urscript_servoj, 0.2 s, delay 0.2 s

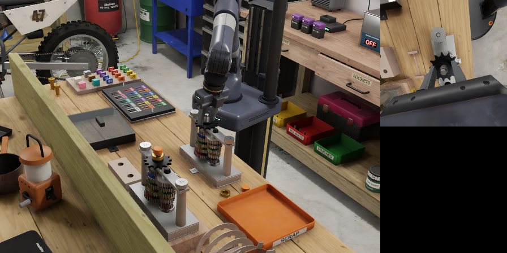R joints -41 38 67 -8 83 136, 446 297 177, -2 -20 -98, -100 6 1, 39. Torso joints 514. Base. Camera 1464 1341 959, -59 -65 -49, -75 66 3
servoj([-0.7196, 0.6666, 1.1715, -0.1416, 1.4526, 2.3819])
rq_move(163)
set_torso([0.514])
set_base([0.000, 0.000, 0.0000])

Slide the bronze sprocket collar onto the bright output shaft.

servoj([-0.7477, 0.7598, 0.9060, -0.0918, 1.5842, 2.4227])
rq_move(152)
